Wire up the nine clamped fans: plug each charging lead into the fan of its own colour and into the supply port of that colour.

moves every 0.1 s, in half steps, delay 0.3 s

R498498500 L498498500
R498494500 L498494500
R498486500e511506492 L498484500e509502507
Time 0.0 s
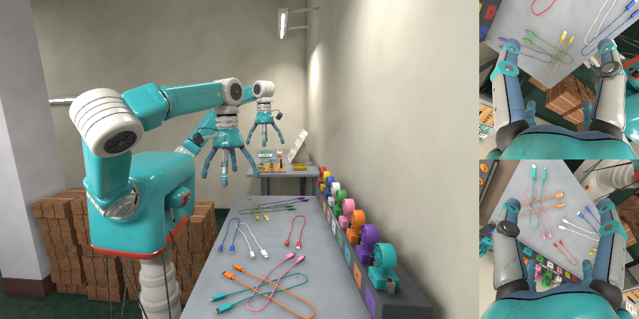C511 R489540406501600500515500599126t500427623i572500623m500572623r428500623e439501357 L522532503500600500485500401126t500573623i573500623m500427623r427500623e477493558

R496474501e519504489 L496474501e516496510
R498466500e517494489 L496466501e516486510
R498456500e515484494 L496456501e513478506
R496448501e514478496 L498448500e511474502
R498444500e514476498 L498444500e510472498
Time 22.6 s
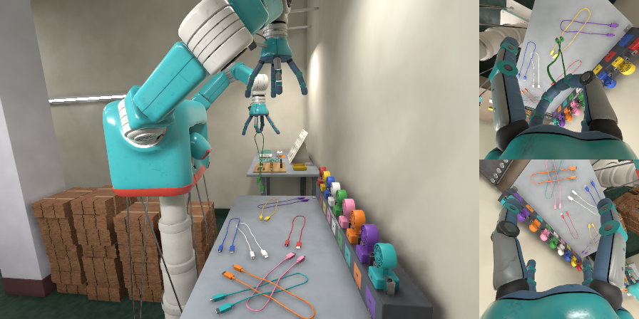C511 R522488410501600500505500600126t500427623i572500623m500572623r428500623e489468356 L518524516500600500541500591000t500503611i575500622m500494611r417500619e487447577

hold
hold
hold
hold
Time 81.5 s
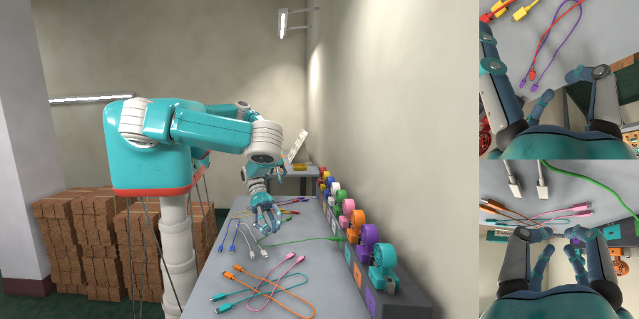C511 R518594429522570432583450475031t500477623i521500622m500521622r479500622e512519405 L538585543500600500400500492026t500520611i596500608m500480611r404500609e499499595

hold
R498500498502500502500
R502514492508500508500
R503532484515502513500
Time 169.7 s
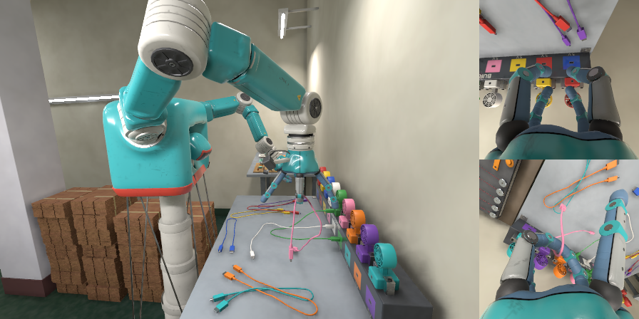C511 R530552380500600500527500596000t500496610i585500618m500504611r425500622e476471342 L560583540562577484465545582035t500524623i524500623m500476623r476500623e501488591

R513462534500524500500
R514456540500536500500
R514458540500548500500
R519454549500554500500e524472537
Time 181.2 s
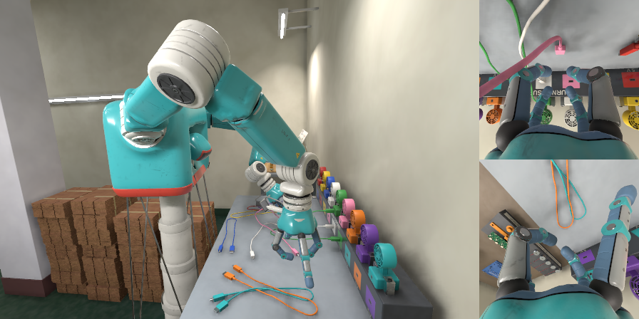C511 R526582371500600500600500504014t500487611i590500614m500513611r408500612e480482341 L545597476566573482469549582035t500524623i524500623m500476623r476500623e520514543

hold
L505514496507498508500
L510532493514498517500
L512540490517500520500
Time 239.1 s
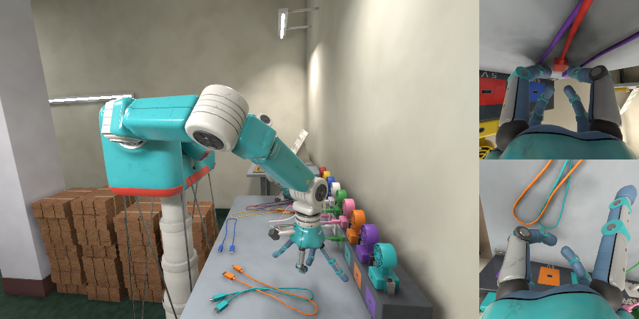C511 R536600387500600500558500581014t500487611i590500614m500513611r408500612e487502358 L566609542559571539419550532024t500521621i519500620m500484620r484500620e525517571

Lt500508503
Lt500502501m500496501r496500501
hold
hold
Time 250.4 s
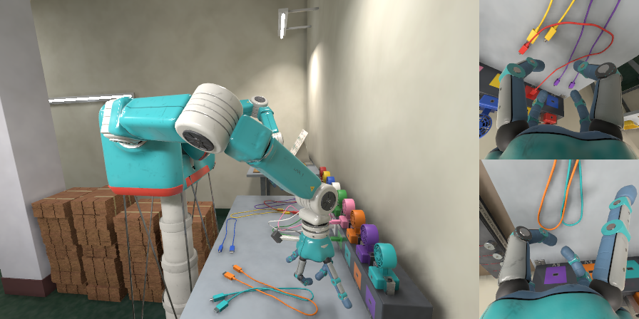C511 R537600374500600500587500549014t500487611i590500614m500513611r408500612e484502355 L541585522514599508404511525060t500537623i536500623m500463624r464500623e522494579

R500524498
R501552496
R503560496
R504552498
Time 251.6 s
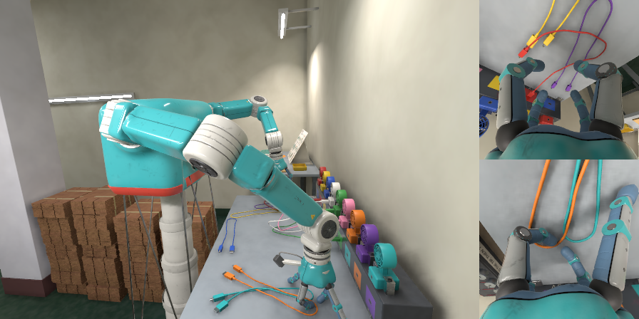C511 R538615373500600500587500549013t500487611i591500613m500513611r407500612e486515358 L541584522513599508404511524060t500537623i536500623m500463624r464500623e522494579

Rt500503501i504500496m500497501r497500497
Rt500504501i503500497m500496501
hold
Rt500503501i502500498m500496501r498500498
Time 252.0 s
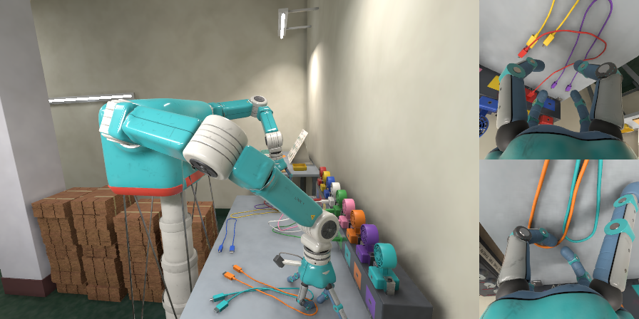C511 R538615373500600500587500549011t500488610i594500611m500512610r405500610e486515358 L541585522513599508404511524060t500537623i536500623m500463624r464500623e522494579

Rt500503501m500496501
Rt500503501
Rt500504501m500496501
Rt500504501m500496501
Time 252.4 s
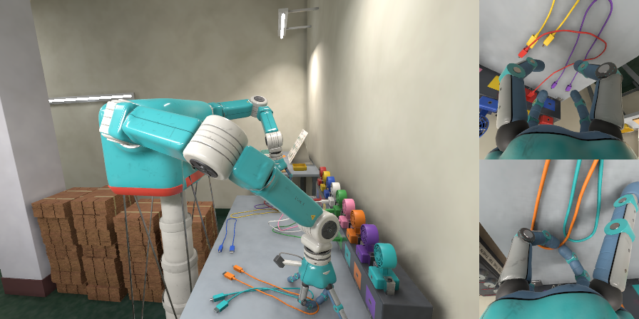C511 R538615373500600500587500549001t500493610i594500611m500507610r406500610e486515358 L541585522513599508404511524060t500537623i536500623m500463624r464500623e522494579

Rt500500501m500499500
Rt500510492i501500499m500485488r499500499
Rt500518482i499500501m500474472r502500501
Rt500522475i497500503m500470460r504500504
R494506499t500522476i495500504m500470461r506500505
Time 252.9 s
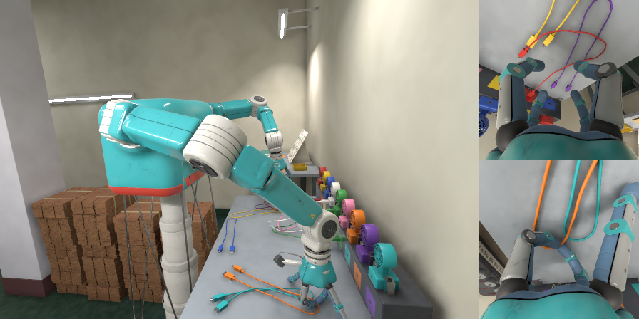C511 R538615373501600500587500549000t500494611i593500611m500507612r406500610e486515358 L541585522513599508404511524060t500537623i536500623m500463624r464500623e522494579

R494498501t500520478i493500505m500471464r507500506
R496490501r507500505e502490500
R496482499r507500505e502482498
R496472501i494500504 Le501494496
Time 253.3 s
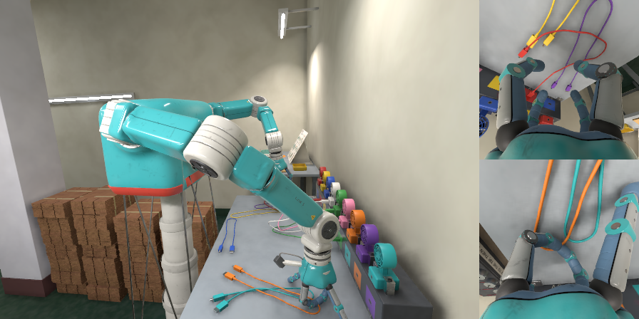C511 R538616373500600500587500549000t500496609i593500612m500505609r406500611e486515358 L541585522513599508404511524060t500537623i536500623m500463624r464500623e522494579

R496454502i494500504r506500504
R497438508i494500503r506500504
R495426511i495500503r506500503
R494420513i496500502r504500502
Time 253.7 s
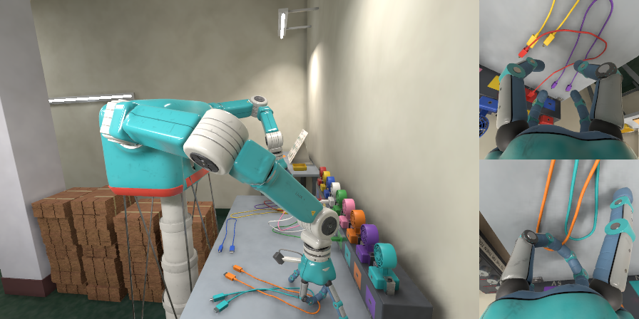C511 R538612373500600500587500549000t500496609i587500616m500505609r413500616e486511358 L541585522513599508404511524060t500537623i536500623m500463624r464500623e522493579

R492418513i495500502r503500502e489440489
R492418515i496500502r504500502e489440493
R492418517500498502500i497500501e487448494
R492418519i498500501r501500500e485452494
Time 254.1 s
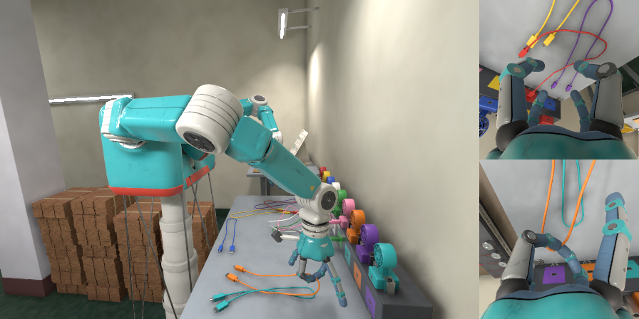C511 R537598375500600500587500549000t500496609i580500620m500505609r420500620e484501354 L541585522513599508403511524060t500537623i536500623m500463624r464500623e522493578

R490418517r501500500e483448496
R490418517t500520478r502500500
R490420519r502500501
R491420521
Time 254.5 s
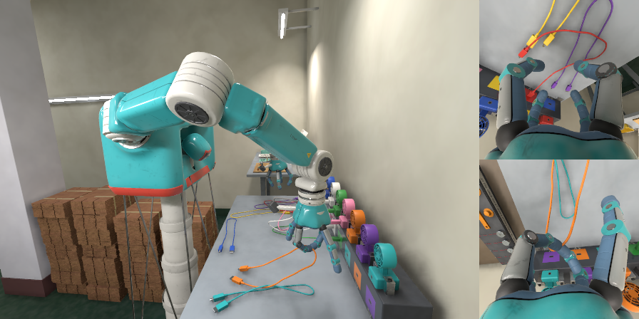C511 R536578379500600500587500549000t500496609i576500622m500504609r423500621e480485353 L541585522513599508403511524060t500537623i536500623m500463624r464500623e522493578

R490418519
R488418520
R488420520e485458506
R491420521e485456510
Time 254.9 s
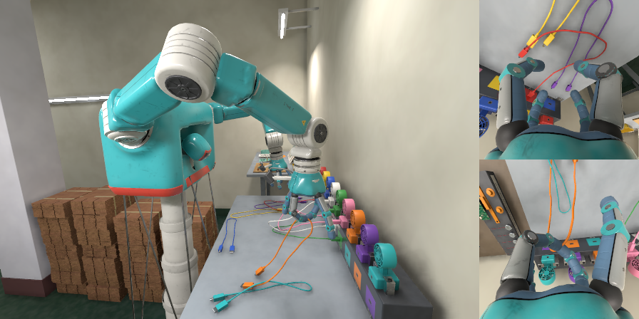C511 R534563383500600500587500549000t500497609i575500622m500504609r424500622e477478352 L541585522513599508404511524060t500537623i536500623m500463624r464500623e522493578

R491420521
R490420519
R490428517
R492440515
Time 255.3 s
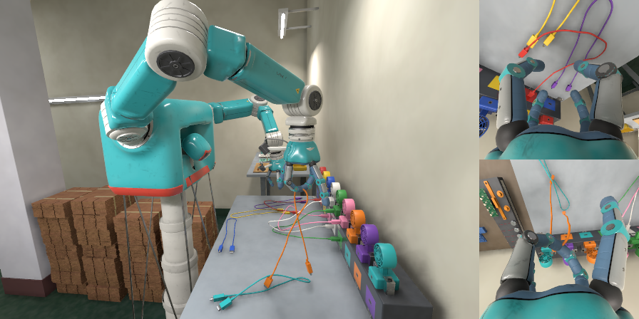C511 R532546387500600500587500549000t500497609i575500622m500504609r425500622e474469353 L541585522513599508404511524060t500537623i536500623m500463624r464500623e522493578

R495464509
hold
hold
hold
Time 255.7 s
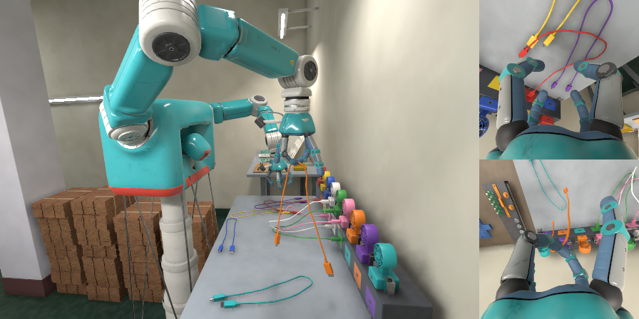C511 R530531391500600500587500549000t500497609i575500622m500504609r425500622e471463354 L541585522513599508404511524060t500537623i536500623m500463624r464500623e522493578

hold
hold
hold
hold
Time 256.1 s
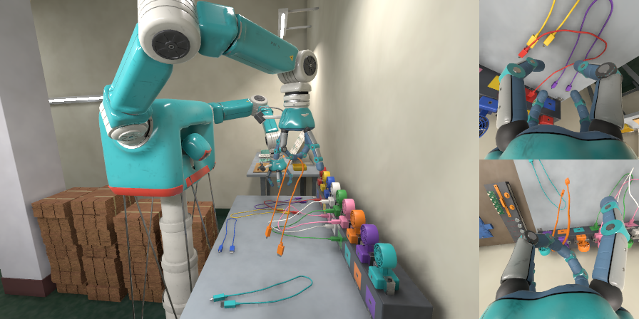C511 R530530392499600501587500549000t500497609i575500622m500504609r425500622e470463354 L541585522513599508404511524060t500537623i536500623m500463624r464500623e522493578

hold
hold
hold
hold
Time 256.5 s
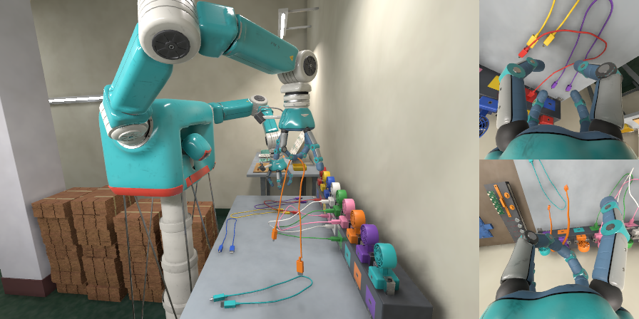C511 R530530392499600501587500549000t500497609i575500622m500504609r425500622e470463354 L541585522513599508404511524060t500537623i536500623m500463624r464500623e522493578

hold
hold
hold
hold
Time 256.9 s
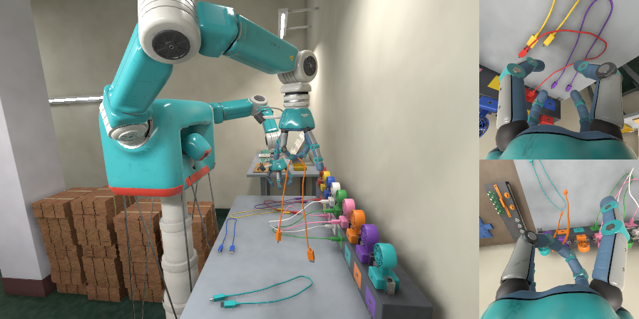C511 R530530392499600501587500549000t500497609i575500622m500504609r425500622e470463354 L541585522513599508404511524060t500537623i536500623m500463624r464500623e522493578

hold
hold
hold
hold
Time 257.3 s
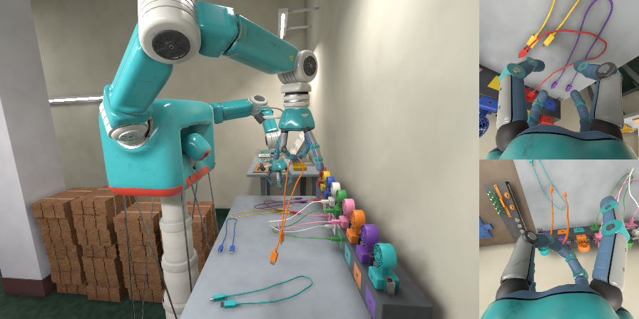C511 R530530392499600501587500549000t500497609i575500622m500504609r425500622e470463354 L541585522513599508404511524060t500537623i536500623m500463624r464500623e522493578

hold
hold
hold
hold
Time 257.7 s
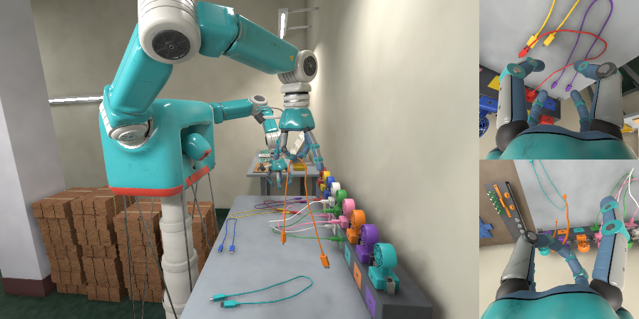C511 R530530392499600501587500549000t500497609i575500622m500504609r425500622e470463354 L541585522513599508404511524060t500537623i536500623m500463624r464500623e522493578

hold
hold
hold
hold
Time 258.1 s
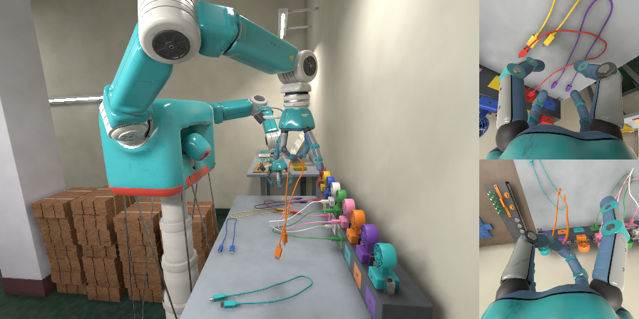C511 R530530392499600501587500549000t500497609i575500622m500504609r425500622e470463354 L541585522513599508404511524060t500537623i536500623m500463624r464500623e522493578

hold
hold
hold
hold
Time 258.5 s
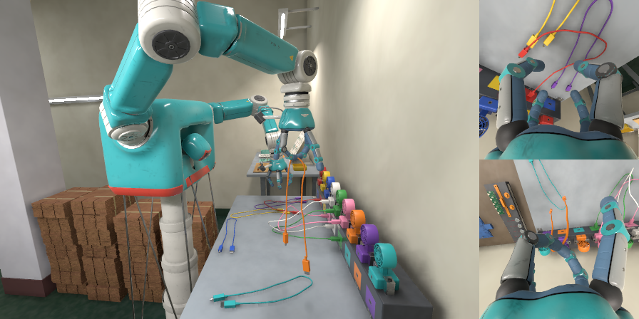C511 R530530392499600501587500549000t500497609i575500622m500504609r425500622e470463354 L541585522513599508404511524060t500537623i536500623m500463624r464500623e522493578

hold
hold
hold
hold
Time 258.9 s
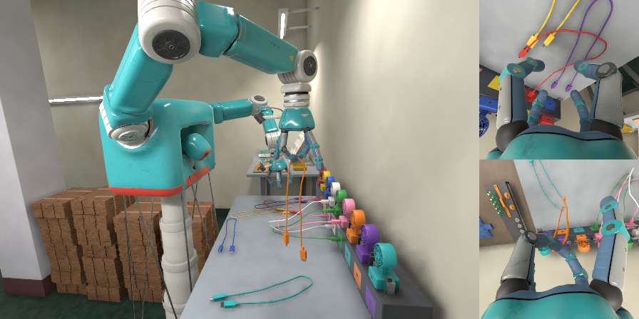C511 R530530392499600501587500549000t500497609i575500622m500504609r425500622e470463354 L541585522513599508404511524060t500537623i536500623m500463624r464500623e522493578

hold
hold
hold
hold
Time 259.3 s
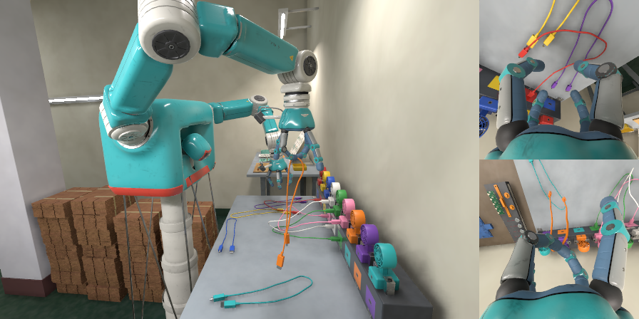C511 R530530392499600501587500549000t500497609i575500622m500504609r425500622e470463354 L541585522513599508404511524060t500537623i536500623m500463624r464500623e522493578

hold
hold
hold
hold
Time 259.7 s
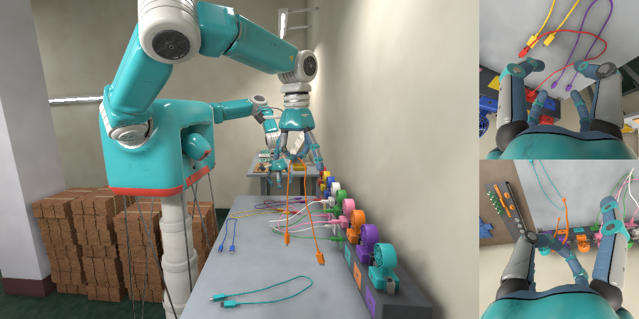C511 R530530392499600501587500549000t500497609i575500622m500504609r425500622e470463354 L541585522513599508404511524060t500537623i536500623m500463624r464500623e522493578

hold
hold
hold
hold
